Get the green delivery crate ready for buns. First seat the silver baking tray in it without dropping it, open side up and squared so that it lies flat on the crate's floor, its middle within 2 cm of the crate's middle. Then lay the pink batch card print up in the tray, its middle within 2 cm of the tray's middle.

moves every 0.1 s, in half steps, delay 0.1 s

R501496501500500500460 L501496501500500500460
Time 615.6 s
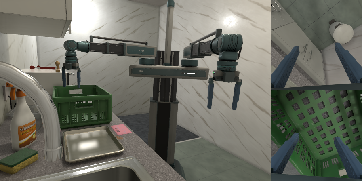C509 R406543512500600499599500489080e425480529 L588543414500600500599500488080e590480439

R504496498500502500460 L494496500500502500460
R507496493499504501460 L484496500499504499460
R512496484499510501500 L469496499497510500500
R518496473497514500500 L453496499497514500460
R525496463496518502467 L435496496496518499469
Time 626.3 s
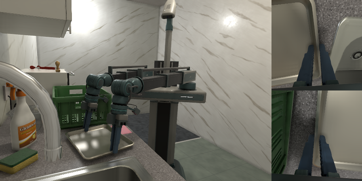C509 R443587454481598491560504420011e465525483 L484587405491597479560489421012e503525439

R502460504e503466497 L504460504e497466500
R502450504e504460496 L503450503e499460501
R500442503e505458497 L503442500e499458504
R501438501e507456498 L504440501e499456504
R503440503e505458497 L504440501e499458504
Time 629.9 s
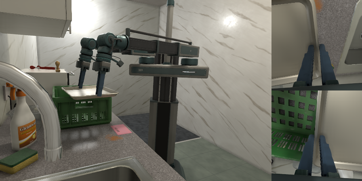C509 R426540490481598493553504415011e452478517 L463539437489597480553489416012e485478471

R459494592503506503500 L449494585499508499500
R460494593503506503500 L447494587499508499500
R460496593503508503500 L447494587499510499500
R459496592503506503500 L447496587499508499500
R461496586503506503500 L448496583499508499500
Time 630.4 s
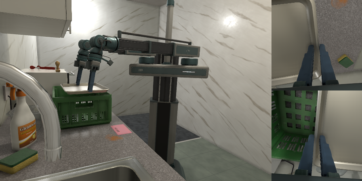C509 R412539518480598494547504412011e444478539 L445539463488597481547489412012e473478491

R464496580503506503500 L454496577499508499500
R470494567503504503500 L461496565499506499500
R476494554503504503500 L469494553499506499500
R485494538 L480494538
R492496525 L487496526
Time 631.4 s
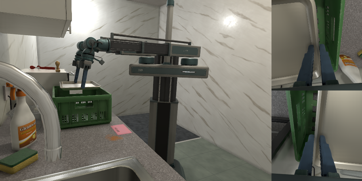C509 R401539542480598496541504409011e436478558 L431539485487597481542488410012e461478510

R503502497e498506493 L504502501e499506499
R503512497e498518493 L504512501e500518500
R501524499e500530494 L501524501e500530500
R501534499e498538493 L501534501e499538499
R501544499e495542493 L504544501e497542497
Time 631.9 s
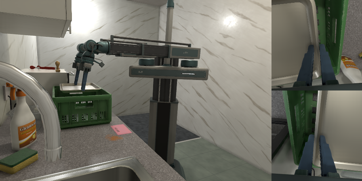C509 R401543542480598496541504409011e435481558 L431543485487597482542488410012e460481510

R503552497e494544492 L504552501e497544495
R503550497e495542493 L504550501e497542497
R503550500e497542495 L503550503e499542499
R503550500e498542496 L503550503e499542499
R503550500e498542496 L503550503e499542499
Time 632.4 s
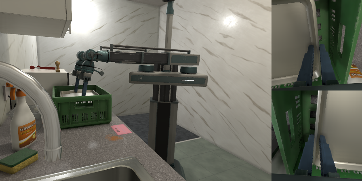C509 R401556542481598496541505409011e435494558 L431555485488598482542489410012e460494509

R501548499e498542496 L503548503e500542500
R501550499e498542496 L503550503e499542499
R503550500e498542496 L501550501e499542499
R503550500e498542496 L501550501e499542499
R503548500e498542496 L503548503e500542500
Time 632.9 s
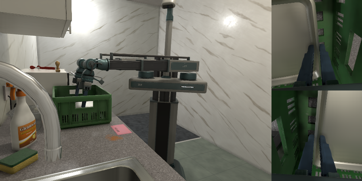C509 R401569542481598496541505409011e435506558 L431569485488598482541489410012e460506509

R503550500e498542496 L503550503e500542500
R501548501e498542496 L502548504e499542501
R500544500e500542497 L502544504e500542503
R501534499e503542497 L503534503e503542505
R503520500e504526496 L503520503e502526504
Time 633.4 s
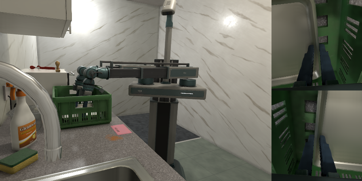C509 R401582542480598496542505409011e435519558 L431581485488598482542489410012e460519510

R503504500e501510496 Le499510501
Re500502494
hold
hold
R503498500501500501516 L501498501500502500510
hold
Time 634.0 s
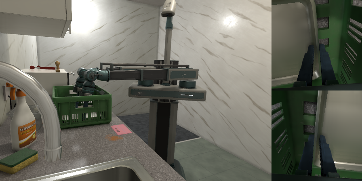C509 R401584542480598496542505409011e435522558 L431583485487597482542488410012e461522510

hold
hold
hold
R501496501
hold
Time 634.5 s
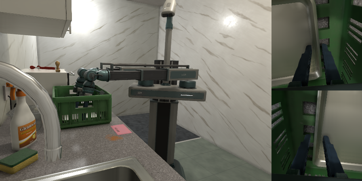C509 R401584542480598496541505409027e436522557 L431584485487597482541489409022e461522510

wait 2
R501494501 L503494503
R501490501 L503488503
R501480501e497484500 L501478501e499484501
R503466503e499472501 L501466501e497472500
R503456503e500462500 L501456501e499462501
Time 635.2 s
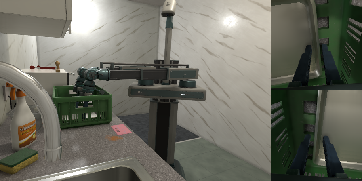C509 R401583542480598497541505409027e435520557 L431582485487597482541488409022e461520510

R501446501e501458501 L501446501e502458504
R501440501e504456501 L501440501e503456505
R501440501e503458500 L501440501e503458505
R501440501e501458501 L503440500e502458504
R501442501e500458500 L503442500e500458503
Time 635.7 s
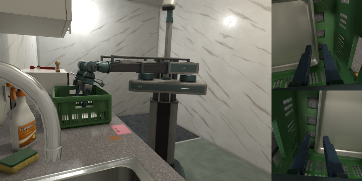C509 R401570542478598496541506409027e436509557 L431570485486597481541488410022e461509510

R503440500e500458500 L503440503e500458503
R504442501e500458500 L503442503e500458503
R503440503e500458500 L501440501e499458501
R501440501e499458501 L503440500e499458501
R501442501e497458500 L503442500e499458501
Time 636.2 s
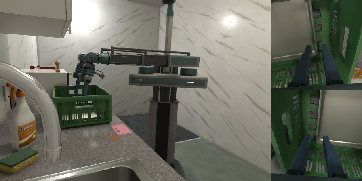C509 R401557542478598496541506409027e436496557 L431557485486597481541488410022e461496511

R501442501e497458500 L501442501e499458501
R501442501e500458500 L501442501e499458501
R503444503e497458500 L503444503e499458501
R503452503e496458499 L503452503e497458497
R501464501e493466499 L501464501e496466496
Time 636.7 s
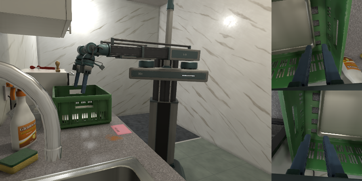C509 R401545542479598496541506409027e436484557 L431545485487597481541488410022e461484510

R501482501e496486499 L503482500e499486499
hold
hold
hold
R510496495500504500540 L510496501
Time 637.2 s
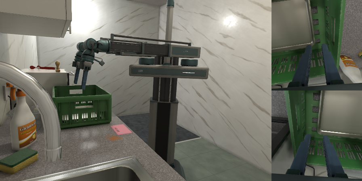C509 R401541542480598496541505409027e436479557 L431541485487597482541488409022e461479510

R518496486500508500540 L520496499
R527496478501512499540 L532496494501498499500
R536496471500518497540 L545498492
R547498459500524497531 L557498489504500498500
R556498451500530497500 L569498486
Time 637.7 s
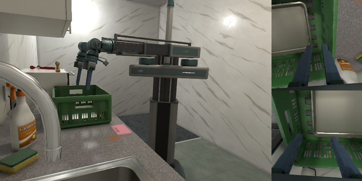C509 R407541536481598499530505405067e439479552 L439541483488598483541489410022e466479508

R563498444498534496500 L577498482503500497500
R569498440498536496500 L584498483504500496500
R570498439498536496500 L587498483505500497500
R570498439498538493500 L588498482504500498500
R571498437497538495500 L585498482503500497500
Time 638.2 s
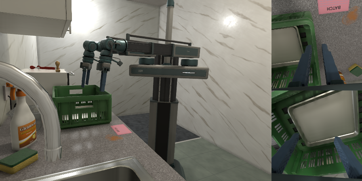C509 R425541519485599504498504400079e451479537 L461541478491599487541492409022e484479503

R570498436497538495500 L585498482504500496500
R570498439497538495500 L587498480504500496500
R570498439496536496500 L587498483505498497500
R570498439496536496500 L587498483
R571498437496538496500 L587498483503500497500
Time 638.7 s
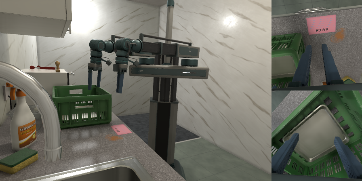C509 R444542502492599506463503407079e462479521 L484542472493599491542495409022e504479497

R571498437496538496500 L587498483504500496500
R570498439496538496500 L585498482504500496500
R570498439496538496500 L585498482504500496500
R570498439494536498500 L587498483505500497500
R569496440494536498500 L584498483504500498500
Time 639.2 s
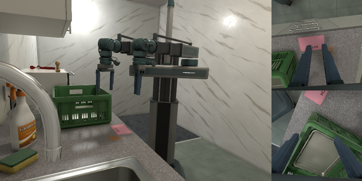C509 R462542486497600505435502424079e474479505 L505542468496600495541497409022e523479491

R566496443494536498500 L581496484503500497500
R559496448496532499500 L574498485503500497500
R553496456496528499500 L563498486503500497500
R543496463496522499500 L550498491503500497500
R532496472497518497500 L541496493
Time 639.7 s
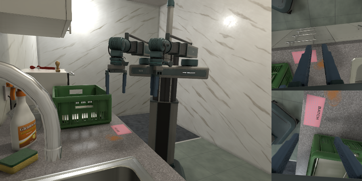C509 R480542469499600501413500450079e487479493 L528542462499600499541499409022e540479486

R523496480499512499500 L531496495501500499500
R516496488497508500500 L521496497
R510496495
L504496501
R501496501500500500500
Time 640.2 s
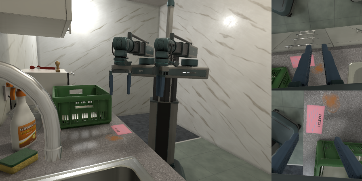C509 R484542465500600500409500458079e491479490 L534542461500600500541500409022e546479484

hold
R501498501 L500498503
R501502501 L500504503
R501514501e499516499 L500514503e499516499
R500526503e499530499 L501526501e499530499
R500538503e499538499 L501538501e499538499
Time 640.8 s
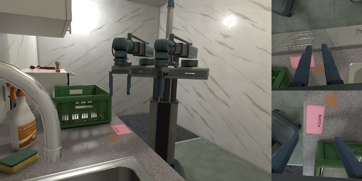C509 R484544465500600500409500458079e491481489 L534544461500600500541500409022e546481484

R501548501e499542499 L501548501e499542499
R501554501e500544497 L501554501e499544499
R501554501e499542499 L501554501e499542499
R503554503e499542499 L501554501e499542499
R503552503e499542499 L500552503e499542499
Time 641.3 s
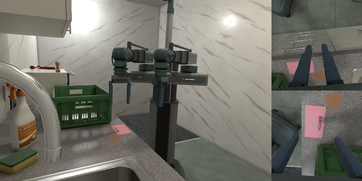C509 R484556465500600500409500458079e491493489 L534556461500600500541500409022e545493484

R500552503e499542499 L502552504e500542500
R500552503e499542499 L503554503e500542500
R501554501e499542499 L501554501e499542499
R501554501e500542497 L501554501e499542499
R501552501e500542497 L501552501e499542499
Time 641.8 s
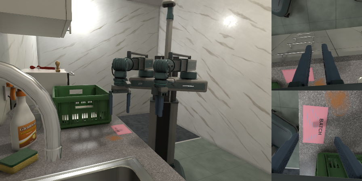C509 R484568465500600500409500458079e491505489 L534568461500600500541500409022e546505484

R501552501e499542499 L501552501e499542499
R501552501e499542499 L501552501e499542499
R501548501e499542499 L500548503e499542499
R500538503e499542499 L500540503e499542499
R500524503e499528499 L501524501e499528499
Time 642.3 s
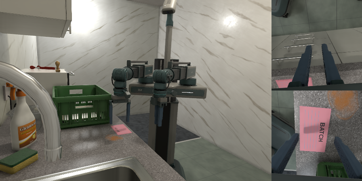C509 R484579465500600500409500458079e491518489 L534579461500600500541500409022e546518484

L501506501
hold
hold
hold
R504498501
R510498504
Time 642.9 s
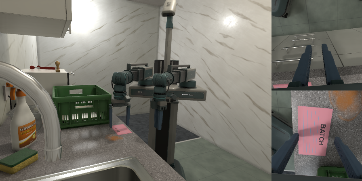C509 R484584465500600500409500458079e491521489 L534584461500600500541500409022e546521484

R514496505501498499500
R510496504
hold
hold
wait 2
R500500503 L501500501
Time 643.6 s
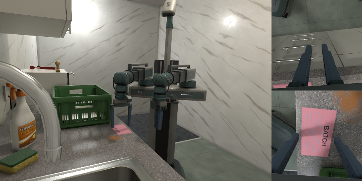C509 R486584465501600501410501457079e492521489 L534584461500600500541500409022e546521484

R500512503e500514503 L501512501e499514499
R501522501e501526501 L501522501e499526499
R501524501e501526501 L501524501e499526499
R501512501e501516501 L501512501e499516499
hold
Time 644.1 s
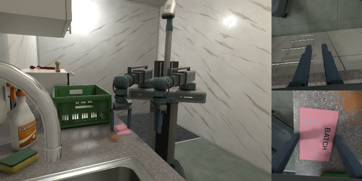C509 R486589465500600500410500457079e492526489 L534589461500600500541500409022e546526484

hold
hold
hold
R501498501500500500497
hold
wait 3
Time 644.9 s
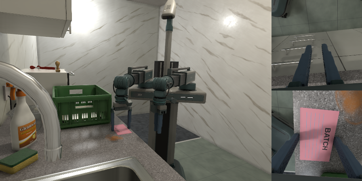C509 R486589465500600500410500457078e492526490 L534589461500600500541500409022e546526484

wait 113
R501496501500500500496
hold
hold
hold
R501496501500500500497
hold
R501496501500500500497
hold
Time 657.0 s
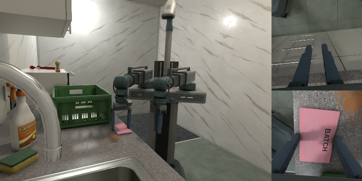C509 R487589465500600500410500457074e492526490 L534589461500600500541500409022e546526484

hold
hold
hold
hold
hold
R501494501 L500494503
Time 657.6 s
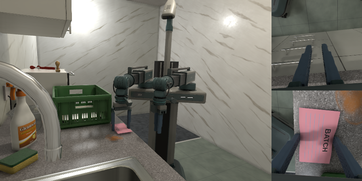C509 R487589465500600500410500457073e492526490 L534589461500600500541500409022e546526484

R501486501e499488499 L500486503e497488500
R500474503500500500497e499478499 L501474501e499478499
R500462503e499466499 L501464501e499466499
R500454503e500460497 L501454501e499460499
R501444501e500456497 L500444503e499456499
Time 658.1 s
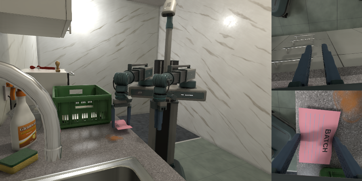C509 R486583465500600500410500457069e492522490 L534583461500600500541500409022e546522484

R501440501500500500497e500456497 L500440503e499456499
R501438501e500458497 L501440501e499458499
R501440501500500500497e500458497 L501442501e499458499
R501438501e499458499 L501440501e499458499
R501498501e500494500 L501498501e500494500
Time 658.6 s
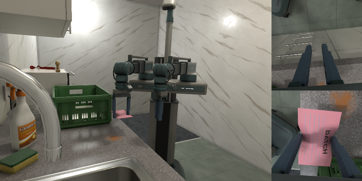C509 R486571465500600500410500457064e492509490 L534571461500600500541500409022e546509484

Re500522500 Le500522500
hold
hold
R502494504500500500503
hold
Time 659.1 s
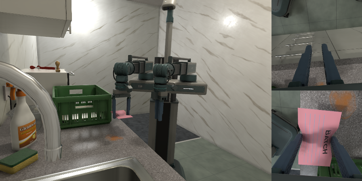C509 R487572465500600500410500457064e492509490 L534572461500600500541500409022e546509484

hold
hold
R501490501e500494500 L500490503e500494500
R501478501500500500497e500482500 L500478503e500482500
R501462501e500468500 L501462501e500468500
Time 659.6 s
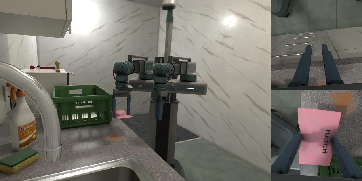C509 R487571465500600500410501457067e492509490 L533571461500600500541500409022e546509484

R500450503e500458500 L501450501e500458500
R500440503499500501496e500456500 L501440501e500456500
R501438501e500456500 L501440501e500456500
R501440501500500500503e499458499 L501440501e500458500
R501442501e499458499 L501442501e500458500
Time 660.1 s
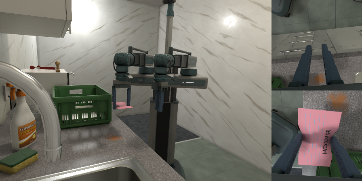C509 R486559465500600500410500457063e492498490 L534559461500600500541500409022e546498484

R501440501e499458499 L500440503e500458500
R501440501e500458500 L502440504e500458500
R500442503e500458500 L503442503e500458500
R500444503e500458500 L501444501e500458500
R501452501e500458500 L501454501e499458499
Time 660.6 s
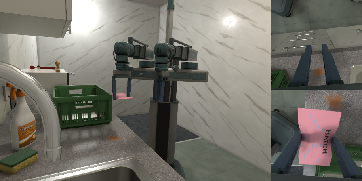C509 R486548465500600500410500457066e492485490 L534548461500600500541500409022e546485484

R501468501e500472500 L500468503e500472500
hold
hold
R492498509
R478496518
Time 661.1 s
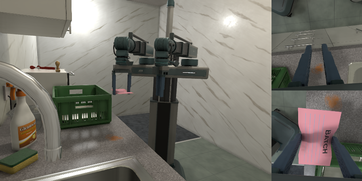C509 R486542465500600500410500457066e492479490 L534542461500600500541500409022e546479484

R464496529
R450496539
R434496548
R424496556
R420496557
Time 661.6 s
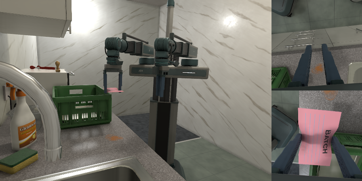C509 R472542475500600500410500457066e482479497 L534542461500600500541500409022e546479484

R420496557
R420496557
R421496559
R421496559
R420496557
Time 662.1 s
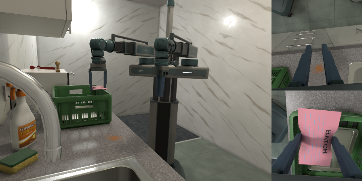C509 R449542491500600500410500457066e464479511 L533542461500600500541500409022e546479484

R420496557500502500500
R421496556
R424496556
R427496553
R438496546
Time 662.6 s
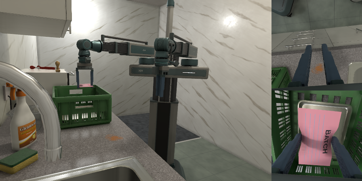C509 R427542506501600500409501458066e445479524 L533542461500600500541500409022e546479484

R450496539
R465496528
R478496518
R491496510
hold
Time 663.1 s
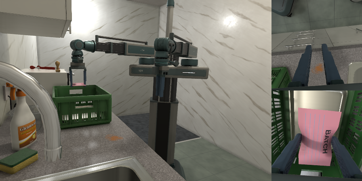C509 R416542513501600500409501458066e434479530 L533542461500600500541500409022e546479484

hold
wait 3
R506496502
hold
hold
hold
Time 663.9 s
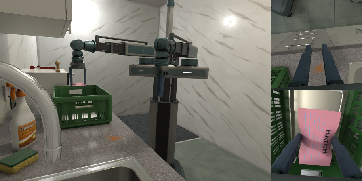C509 R416542514500600500409500458066e434479531 L533542461500600500541500409022e546479484

R503498503 L501500501
R503506503e501510501 L503508503e500510500
R503518503e500522500 L503518503e500522500
R501530501e500534500 L501532501e500534500
R501542501e500540500 L501542501e500540500
R501550501e500544500 L503552503e500544500
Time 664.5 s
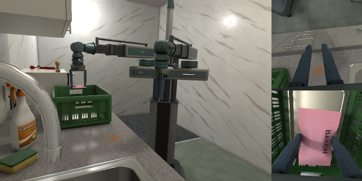C509 R416545514500600500409500458066e434483531 L533545461500600500541500409022e546483484

R503552503e501544501 L503554503e500544500
R503552503e501542501 L501554501e500542500
R503552503e500542500 L501552501e500542500
R501554501e500542500 L503554503e500542500
R501552501e500542500 L503552503e500542500
